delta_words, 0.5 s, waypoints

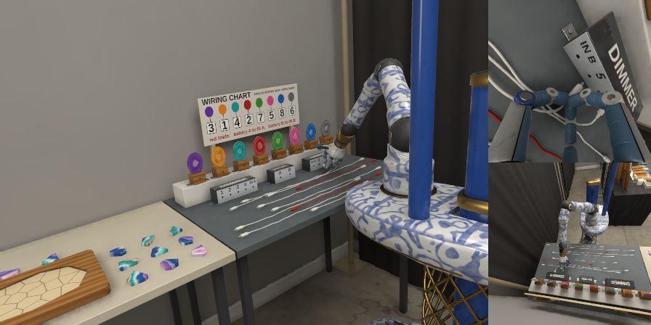R 362 502 1600, -30 81 51, 54 -29 79, 0, tips 0 -9 133, 5 3 130, -8 7 133. Base. Camera 1347, -3 26 96, 99 11 0

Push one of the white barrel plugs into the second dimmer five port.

R left 11 away 15 open 2t500514489i486492488m518488483 B500500500
